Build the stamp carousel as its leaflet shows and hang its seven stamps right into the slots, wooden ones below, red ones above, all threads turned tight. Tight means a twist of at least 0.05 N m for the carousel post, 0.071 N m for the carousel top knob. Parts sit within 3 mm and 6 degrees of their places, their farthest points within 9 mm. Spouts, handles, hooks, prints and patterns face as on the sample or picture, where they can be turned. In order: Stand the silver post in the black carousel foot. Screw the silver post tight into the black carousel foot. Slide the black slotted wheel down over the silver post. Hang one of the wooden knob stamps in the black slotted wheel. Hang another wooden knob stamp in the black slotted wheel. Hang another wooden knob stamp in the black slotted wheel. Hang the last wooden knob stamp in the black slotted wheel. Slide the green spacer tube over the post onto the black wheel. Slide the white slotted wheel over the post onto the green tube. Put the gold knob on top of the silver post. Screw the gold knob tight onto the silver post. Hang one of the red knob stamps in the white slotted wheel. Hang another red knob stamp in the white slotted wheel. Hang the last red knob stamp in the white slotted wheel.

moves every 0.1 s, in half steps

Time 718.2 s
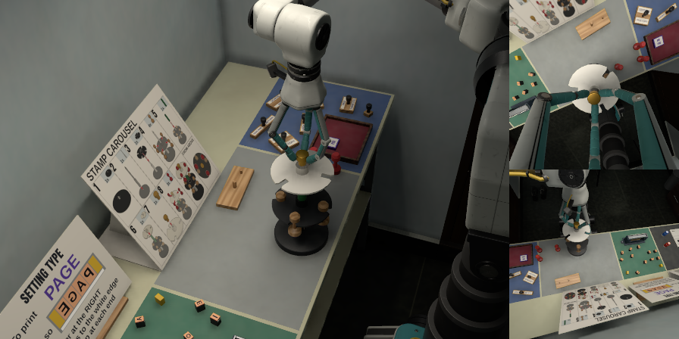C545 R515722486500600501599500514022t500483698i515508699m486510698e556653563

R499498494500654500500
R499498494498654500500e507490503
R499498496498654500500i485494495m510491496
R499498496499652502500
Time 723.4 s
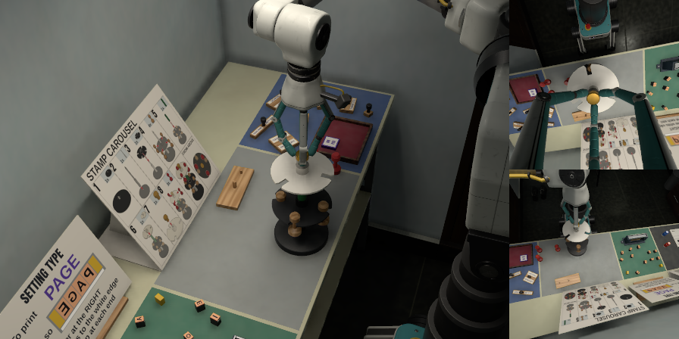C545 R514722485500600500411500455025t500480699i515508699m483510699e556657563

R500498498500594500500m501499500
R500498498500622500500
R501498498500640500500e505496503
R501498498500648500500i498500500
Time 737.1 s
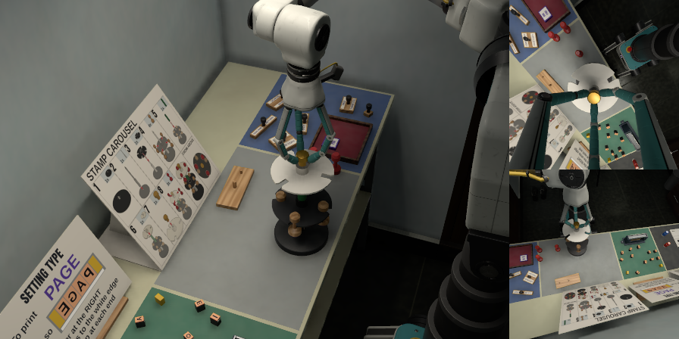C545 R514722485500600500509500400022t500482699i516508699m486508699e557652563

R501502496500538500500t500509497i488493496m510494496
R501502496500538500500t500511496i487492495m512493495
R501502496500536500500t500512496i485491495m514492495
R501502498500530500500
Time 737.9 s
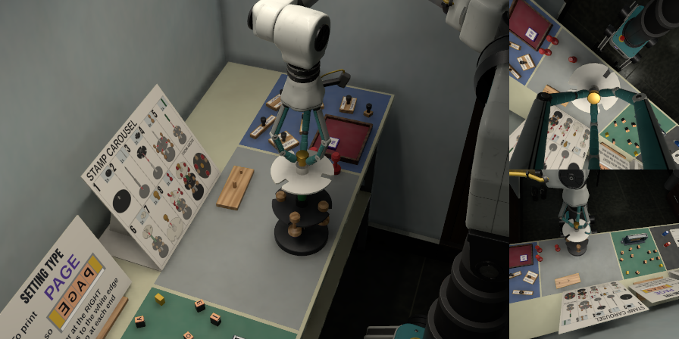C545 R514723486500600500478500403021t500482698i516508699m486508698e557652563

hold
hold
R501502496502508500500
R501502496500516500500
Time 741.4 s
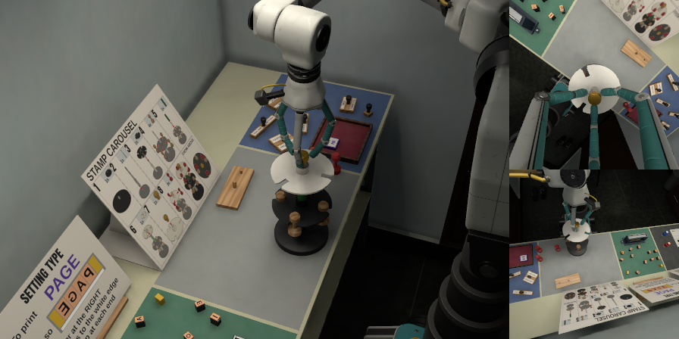C545 R514722485500600501523499597031t500478699i519511699m481511699e556655563

hold
hold
hold
hold
Rt500501500i498499500m501499500
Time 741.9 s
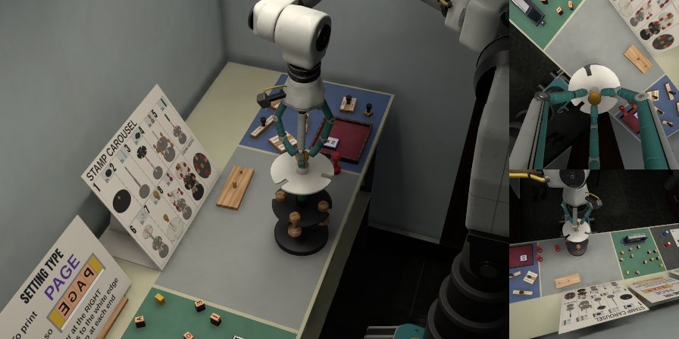C545 R515722485499600501511499599031t500478699i519511699m481511699e556655563

R500498498500504500500t500503500i496498500m503498500
R500498498500516500500i496498500
R501498498500534500500t500503500i497498500m503498500
R501498496500568500500t500501500i497498499
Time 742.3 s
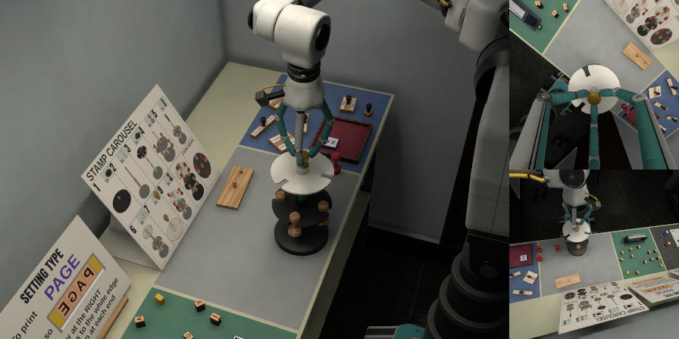C545 R514722486500600500522500598025t500482699i516509700m483510699e556655563

R501498496500598500500m502499499e505494503
R501498496500626500500
R501498496500640500500
R501498496500650502500
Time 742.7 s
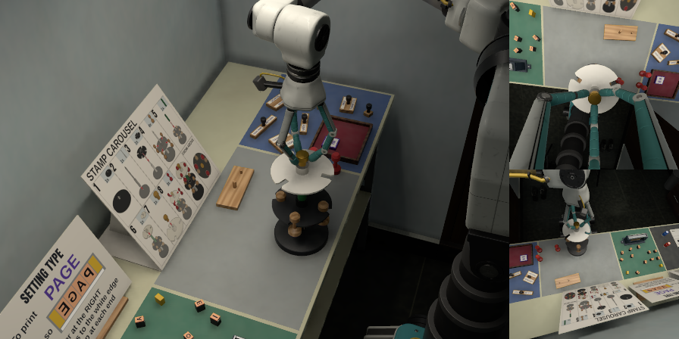C545 R514722485500600500577500564025t500482699i517509699m483510699e556654563

R501498498500652502500
R501498498500654502500e508494506
R501498498498654500500
R501498496498650500500
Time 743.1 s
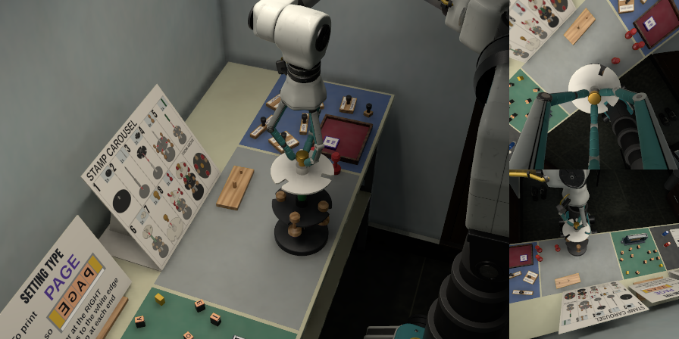C545 R514722486500600500599500487025t500482699i517508699m484510699e556654563

R501498496498640500500
R501498496500616500500e505492503
R501498496500586500500
R499498496500552500500i496500499
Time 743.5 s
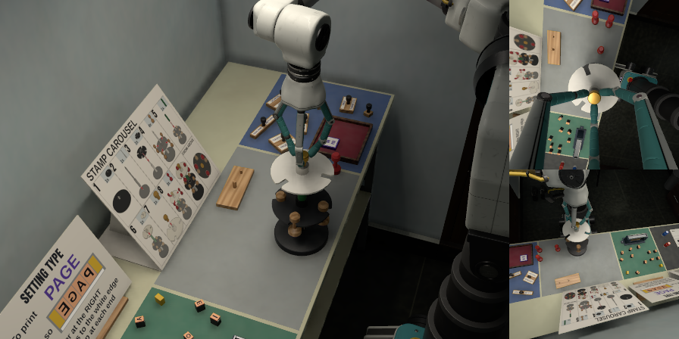C545 R515722486500600500574500433025t500481699i517508699m484509698e557653563

hold
hold
R501498496
hold
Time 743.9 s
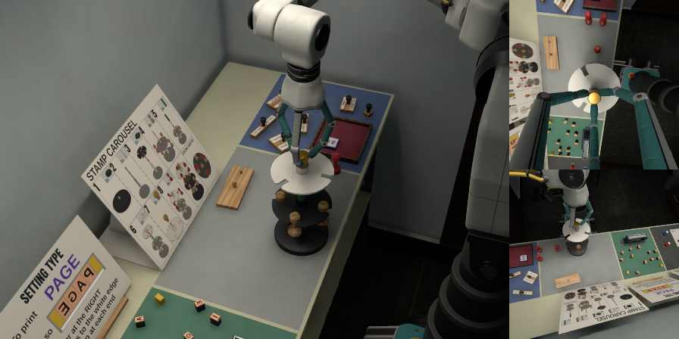C545 R514722486500600500569500428025t500481699i517508699m484509698e557652563

hold
Rt500502499i494498498m503498499
R501498496500502500500t500507498i489495497m508495498
R501498496500506500500t500511497i484493495m513493496
R499498496500510500500t500510497
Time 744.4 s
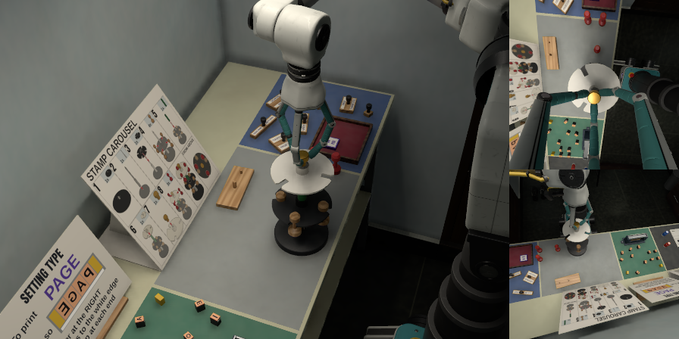C545 R515722485500600500568500427022t500482699i516508699m486508698e557652563

R499500496500520500500
R501500496500528500500i484493495
R501500496500534500500
R501500496500536500500
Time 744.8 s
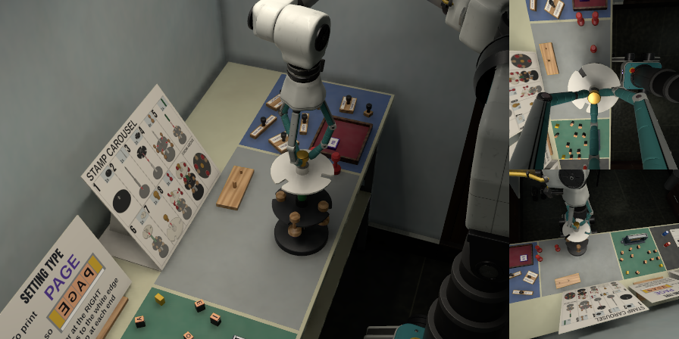C545 R514723485500600500557500418022t500482698i516508699m486508698e557652563

R501502496500532500500
R501502496500526500500
hold
hold
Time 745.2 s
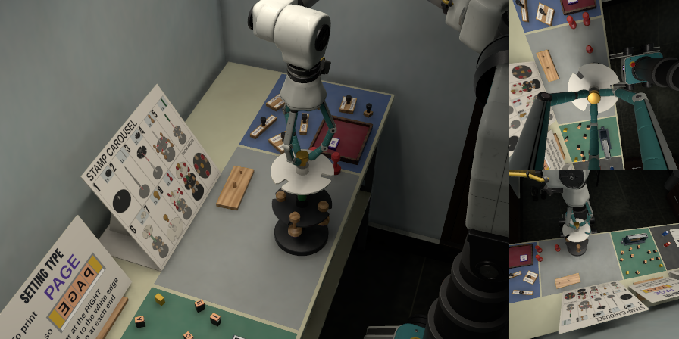C545 R514723485500600500546500411022t500482698i516508699m486508698e556652563

hold
hold
hold
R500502498502508500500
R500502498502516500500
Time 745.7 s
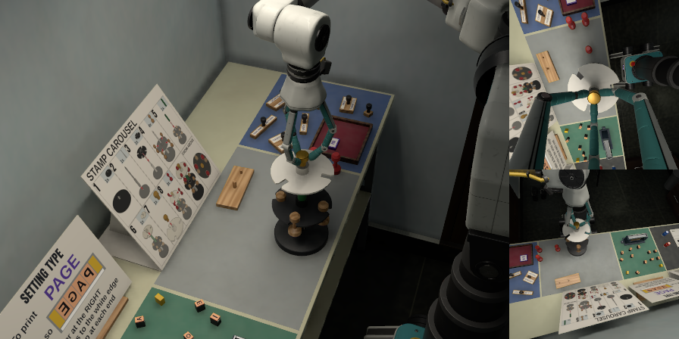C545 R514723485500600500543500410022t500482698i516508699m486508698e556652563

R501502496500522500500
R501502496500524502500
hold
R501500496500510500500
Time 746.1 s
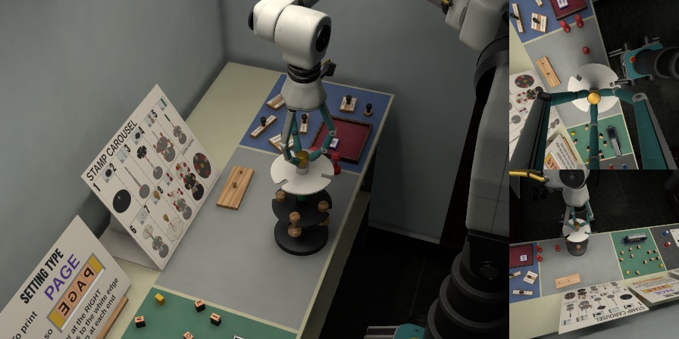C545 R514723485499600501533501406022t500482698i516508699m486508698e556652563

hold
hold
hold
R501502496500508500500
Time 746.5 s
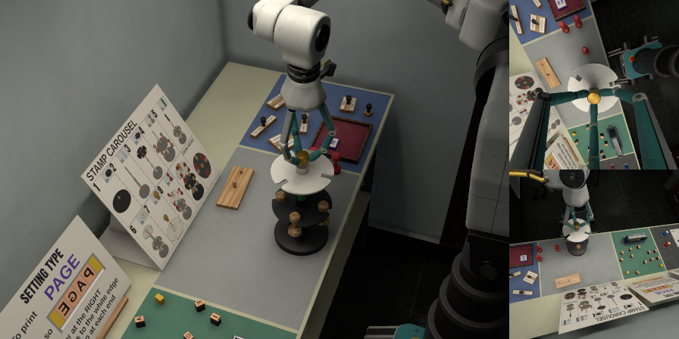C545 R514723485500600500532500405022t500482698i516507699m486508698e556652563

R501502498500516500500
R501502498500522500500i485493495
R501502496500524500500
R501502496500518500500
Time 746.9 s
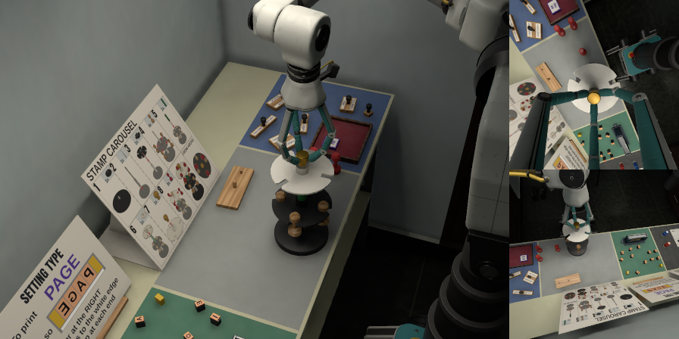C545 R514723485500600500522500402022t500482698i516507699m486508698e556652563

hold
hold
hold
hold
R501500498500508500500
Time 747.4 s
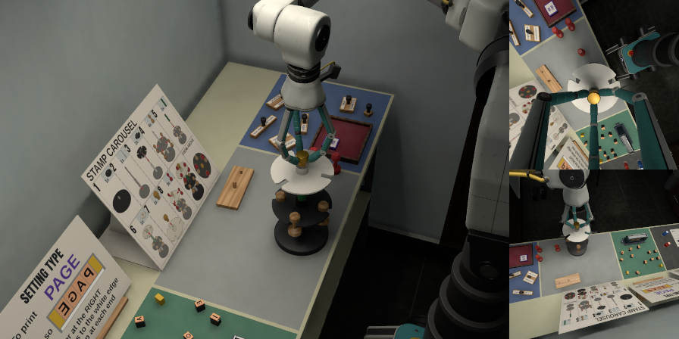C545 R514723485500600500519500402022t500482698i516507699m486508698e556652563

R501500498500516500500
R501502496500522500500
R501502496500524500500
hold
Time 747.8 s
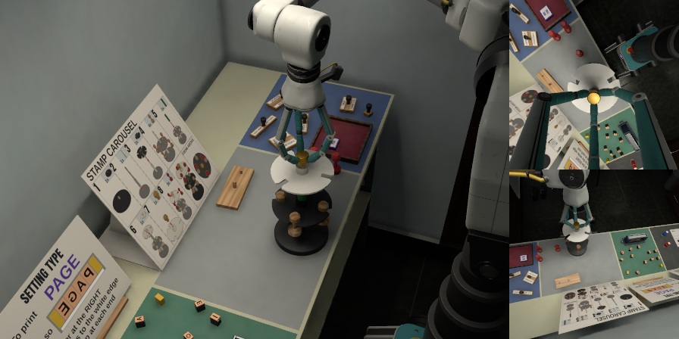C545 R514723485500600500511500401022t500482698i516507699m486508698e557652563

hold
hold
hold
Rm511493496
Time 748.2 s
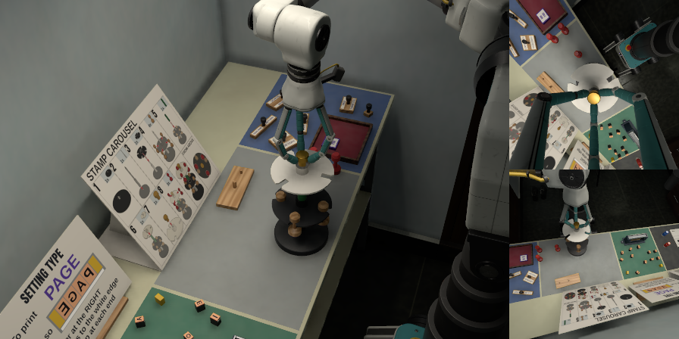C545 R514723485500600500505500400022t500482698i516507699m486508698e557652563

hold
R501500496500502500500
R500500498500508500500
R500502498500516500500
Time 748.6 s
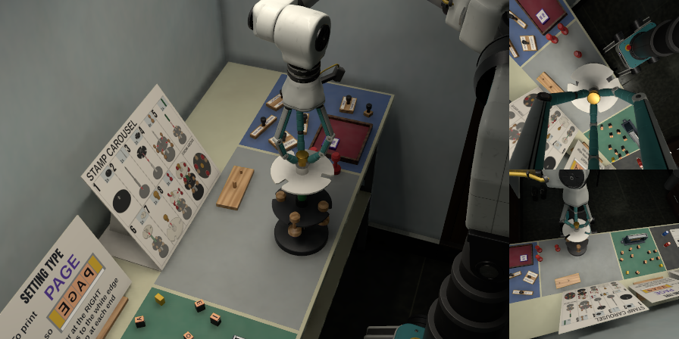C545 R514723485500600500504500400022t500482698i516507699m485507698e556652563

R500502498500522500500
R501502496500524500500
R501502496502518500500
hold
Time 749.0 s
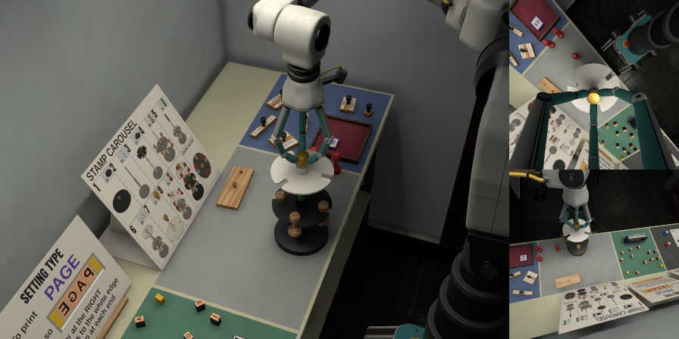C545 R514723485500600500494500400022t500482698i516507699m485507698e556652563

Ri486493495m512494496
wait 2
Rt500508498i490494497m509496497
Rt500503499i497498499m503498499
Rt500499500i500501500m499500500
R501500498500496500500t500499500i501501500m499501500
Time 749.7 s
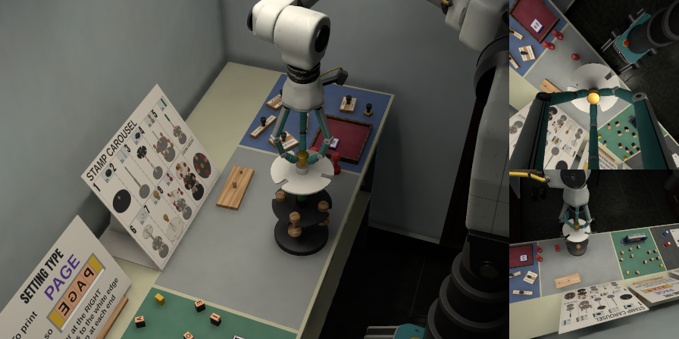C545 R514723485500600501491501400023t500481699i516507699m485507698e556652562

R501500498500480500500t500499500i501501500m499501500e510500508
R501498498500458500500
R501496498500424500500
R501496498500390500500
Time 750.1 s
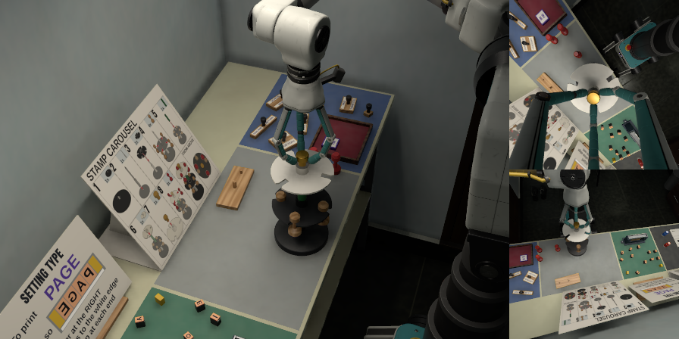C545 R515723485500600501510501400026t500479699i518508699m484508698e556652563

R500496498500366500500e507504504
R500496498500354500500
R501496498502350500500t500501500
R501498498502348500500
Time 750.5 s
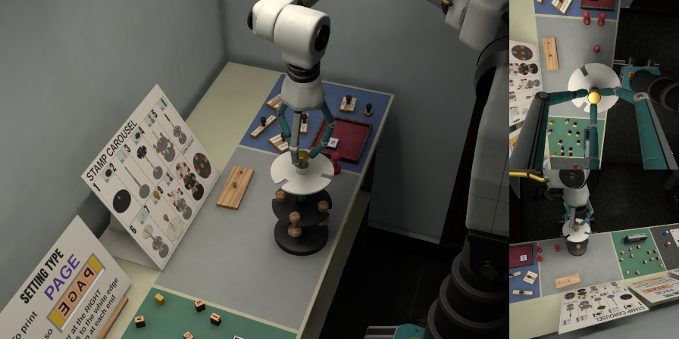C545 R514722485500600500567500426027t500479699i518509699m484508698e556653563

R501498498502346500500
R501498498500346500500e507504504
R500498498500346500500
R500498498500346500500i499499499
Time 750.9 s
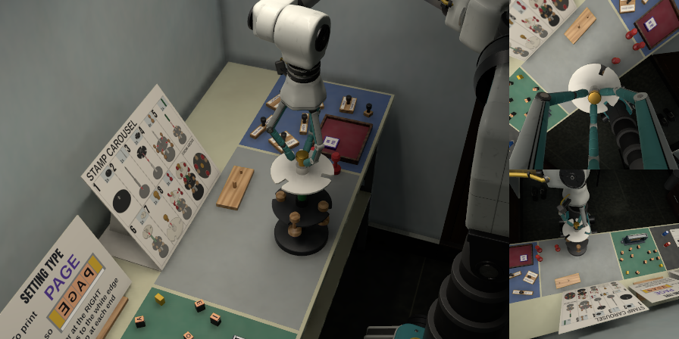C545 R514722485500600500600500509026t500480699i518509699m483508698e556654563

R501498496502346500500
R501498496502346500500
R501498498502346500500i499498500
R501498498500346500500i498498500e507506504
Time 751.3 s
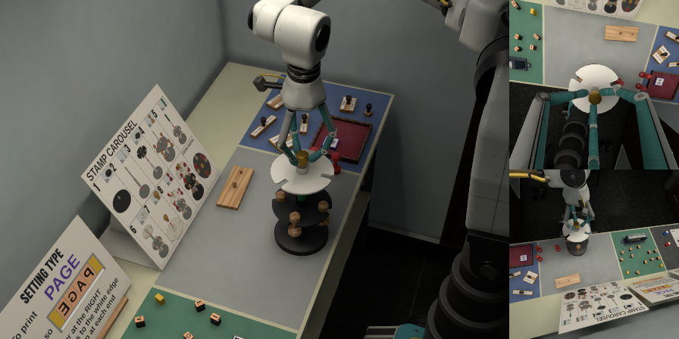C545 R514722485500600501560500580027t500480699i518508699m483508698e556655563

R501498498500344500500
R500498498500344500500
R499498496502346500500
R500498498502346500500m502500500e505504503
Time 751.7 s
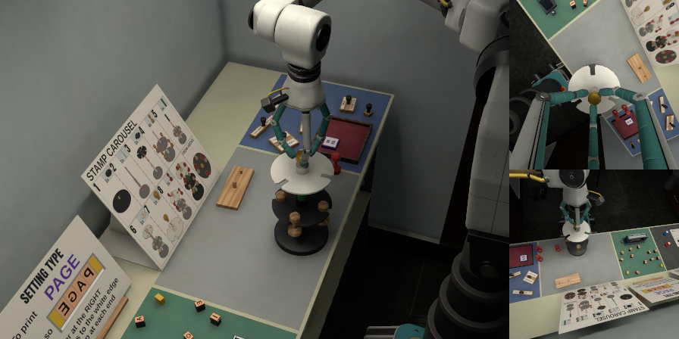C545 R514722485499600500481500598026t500480699i517507699m482508698e556656563

R501498496502346500500i499500500
R501498498501346498500i500501500m503500499
R501498496501346498500i501501500
R501498496500346498500m503499499
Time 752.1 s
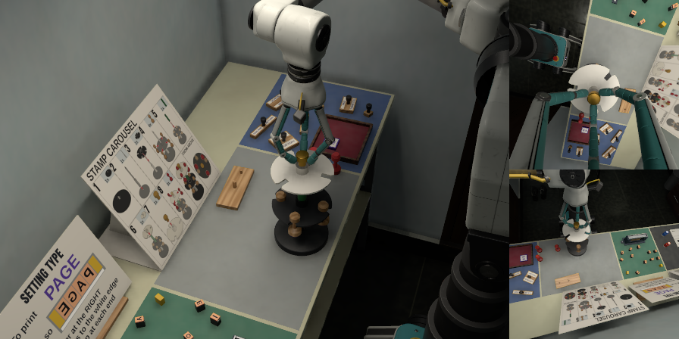C545 R514722485500600501421499561026t500480699i517508699m483509698e556656563

R501498496500346500500m503499499e507500504
R501498498500352500500
R501498498502374500500
R501498498502404500500m504500499
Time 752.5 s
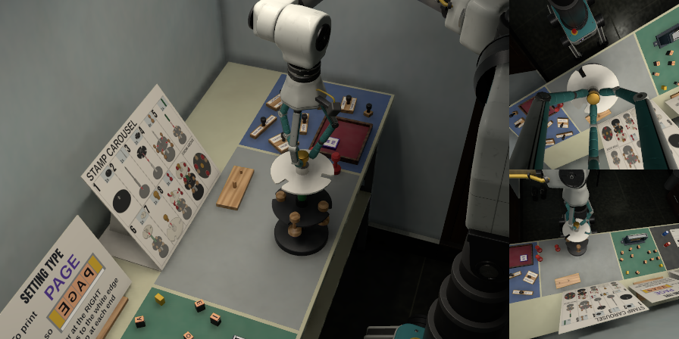C545 R514722485499600500403500477026t500480699i518508699m483508698e556657563

R501498498502440500500
R501498498500468500500
hold
Rt500501500m502499500
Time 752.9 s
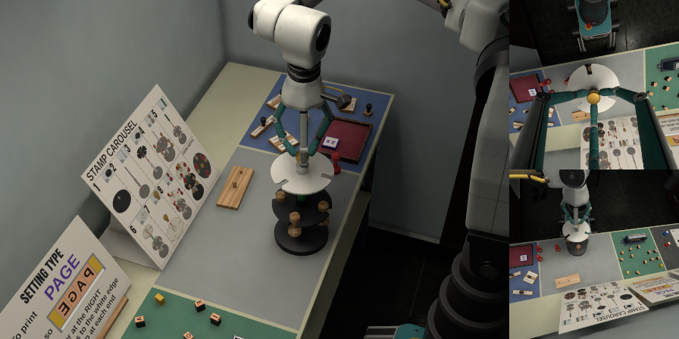C545 R514722486499600501412500453026t500480699i518508699m484509698e556657563

R501498496
Rt500501499
Rt500499500i498501500m499501501
Rt500501500i497500499m502500500
R501498498500504500500t500502500i496499499m503499500
R501498498500520500500
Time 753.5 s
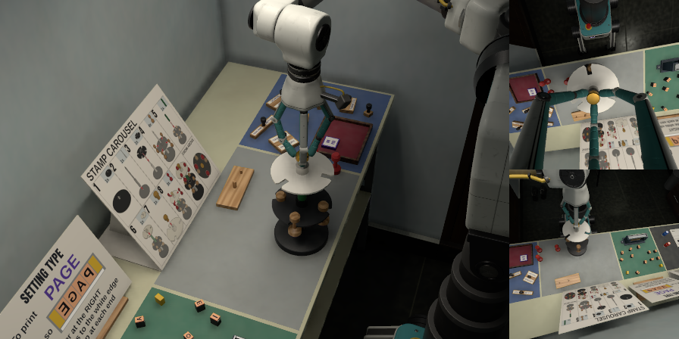C545 R514722485499600500412500453024t500480699i515508698m484509699e556657563

R501498498500540500500t500502500
R501498498500576500500
R500498498500608500500
R499498496500632500500
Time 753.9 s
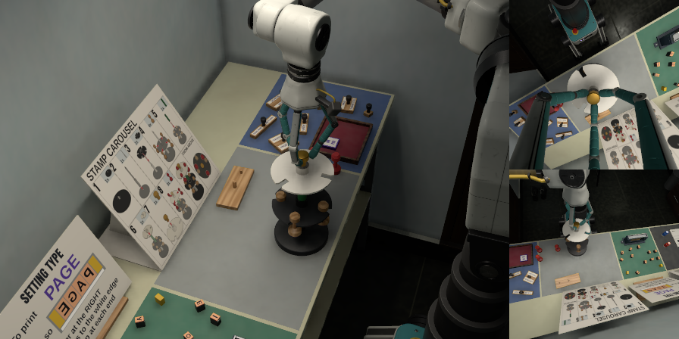C545 R514722485500600500400500492024t500480699i515508698m484510699e556657563

R501498496500644500500m502498499e505496505
R501498496500650500500
R501498498500654502500m503497499
R501498498500654502500
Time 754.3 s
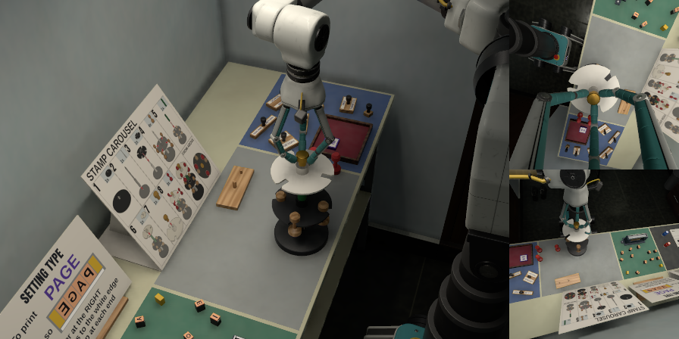C545 R514722485500600501425499566024t500481699i515509698m484510699e556656563

R501498498500654502500e507494504
R501498496499654502500
R501498496499654502500
R501498496498654500500
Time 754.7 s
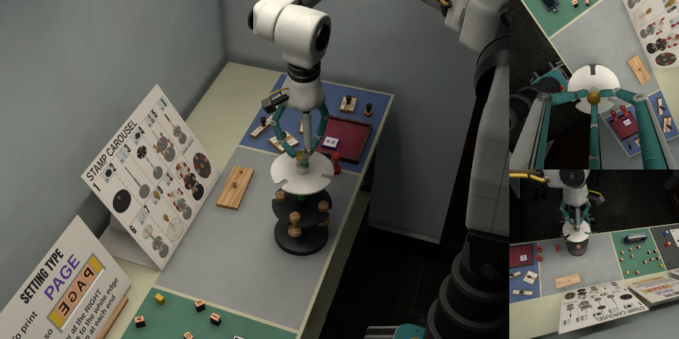C545 R514722486499600501498499600024t500481699i515509699m484510699e556655563

R501498496498654500500m503498499e507492504
R501498496500654500500
R501498496500654500500
R501498496500654500500
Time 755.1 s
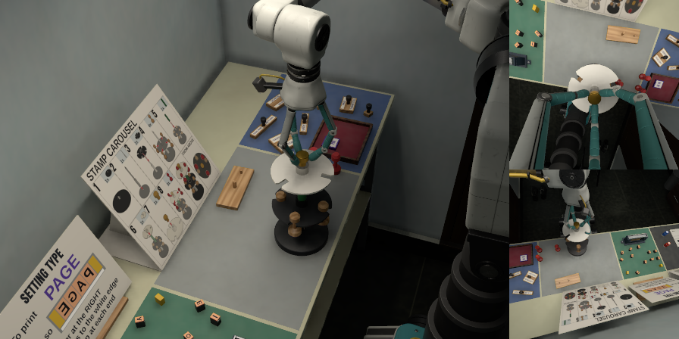C545 R515722486500600500565500576024t500481699i516509699m484511699e556654563

R501498496500656502500
R501498496500656502500
R501498496500654502500e508494506
R499498496500652500500
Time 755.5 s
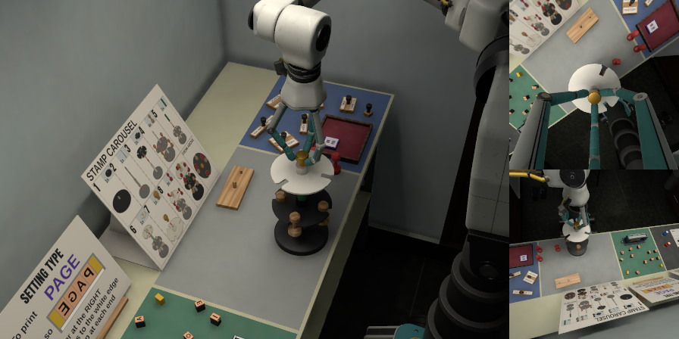C545 R515722485500600501600501493024t500481699i517509699m485510699e556654563

R500498498500646500500
R499498496500624500500
R501498496500594500500
R501498496500560500500
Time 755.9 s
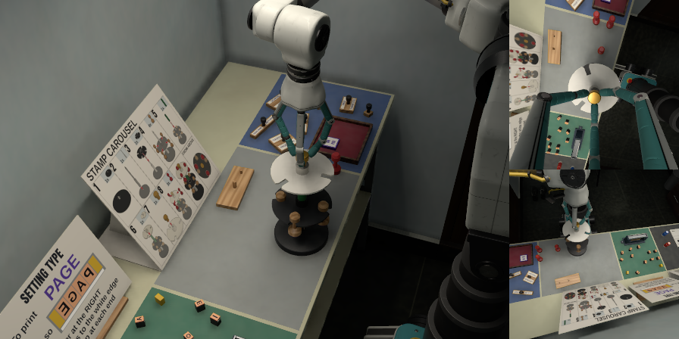C545 R514722485500600501575500434024t500481699i517509699m485510699e556653563

hold
hold
Rt500502499
hold
Rm501499500
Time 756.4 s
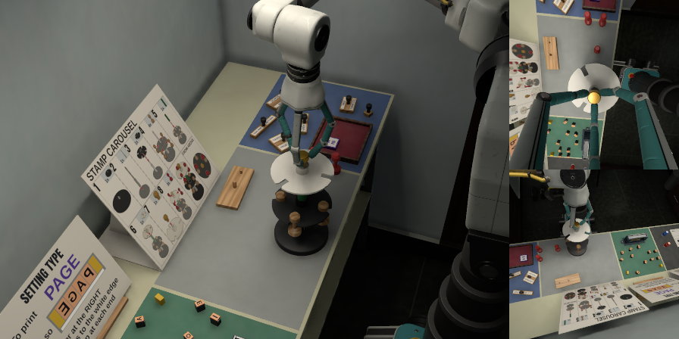C545 R515722485500600501569500428023t500481698i517508699m486509699e556653562

Rt500503499i494498499m503498499
Rt500506498i490496497m507496497
R501498498500502502500t500507498i489495497m508495497
R500498498500506502500
R500498498500510502500
R499500496500518500500
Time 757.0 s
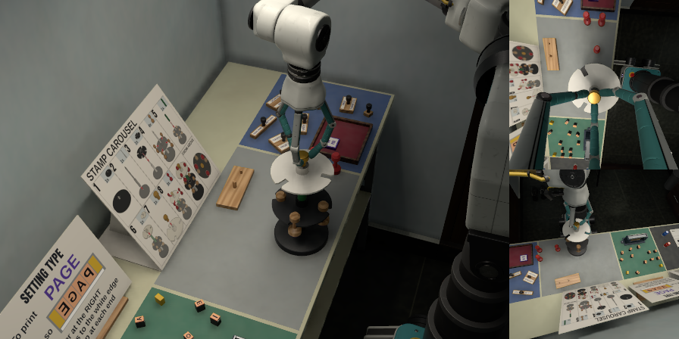C545 R514722486500600501567501425022t500482698i516508699m486509698e556653563

R501500496500528500500
R501500496500534500500e508496506
R501500498500536500500t500507498i488494496m508495497
R500502498500532500500t500508498i486493496m510494497
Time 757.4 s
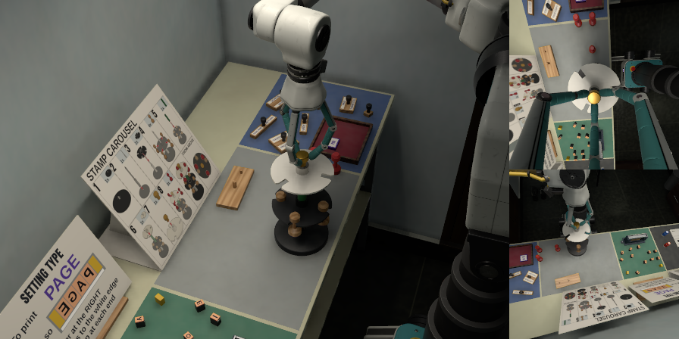C545 R515723485500600501553501415022t500482698i516508699m486509698e556652563

R500502498500524500500t500510497i485492495m511493496
hold
R501500498500508500500i485493495
hold
